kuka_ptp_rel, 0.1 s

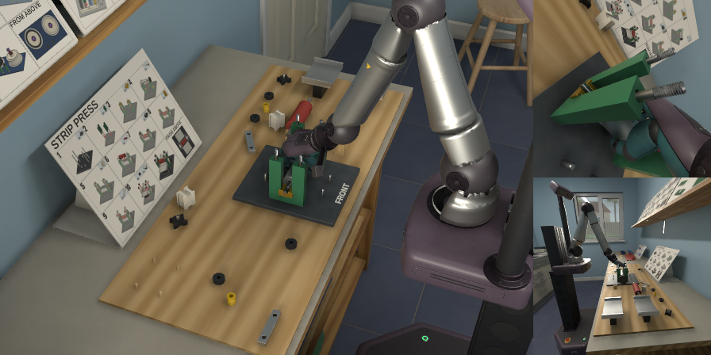R joints 15 27 4 131 -151 22 129, 460 -112 56, 0 -36 -93, 100 2 0, 31, tips 15 23 124, 21 68 125, 4 70 125, -12 71 122, -27 66 109. Torso joints 655. Base. Camera 15 1202 1237, 28 -70 -66, -93 -38 0

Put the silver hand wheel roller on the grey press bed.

GRIP(36.7)
SET_thumb({thumb_x 0.0, thumb_y -2.7, thumb_z 0.0})
SET_index({index_x 0.0, index_y 3.0, index_z 0.0})
SET_middle({middle_x -0.1, middle_y 2.5, middle_z 0.0})
SET_ring({ring_x 0.0, ring_y 2.7, ring_z 0.1})
SET_little({little_x 0.0, little_y 3.1, little_z 0.0})
